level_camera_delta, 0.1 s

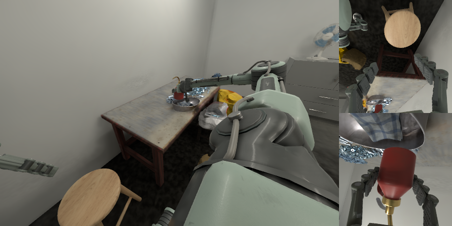R 73 329 828, -14 50 86, -99 -1 -15, 76. L -349 276 168, 5 94 34, -99 0 14, 90. Camera 1020, 0 54 84, 100 0 0

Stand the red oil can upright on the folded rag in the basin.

R540499502500504500490 L500500500500500500500
